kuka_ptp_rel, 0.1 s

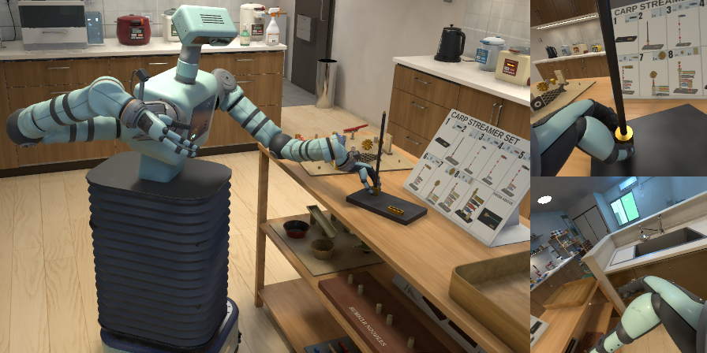R joints -65 53 100 131 128 -56 99, 296 -479 342, 72 57 -39, 53 -82 -21, 81, tips 13 -10 103, 18 89 104, 3 90 105. L joints 61 11 -30 79 26 -116 155, 676 85 38, 55 -22 -80, -38 -93 0, 20, tips 12 -22 104, 20 -55 105, 5 -55 105. Torso joints 167. Base. Camera 748 -1523 732, -24 89 -39, 96 27 3

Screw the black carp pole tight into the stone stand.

R: PTP_REL {A1 -0.03, A2 0.02, A3 0.02, A4 0.03, A5 -0.04, A6 0.02, A7 0.05}
L: PTP_REL {A1 -0.57, A2 4.40, A3 -2.08, A4 3.02, A5 3.04, A6 6.04, A7 -5.87}
L: GRIP(4.9)
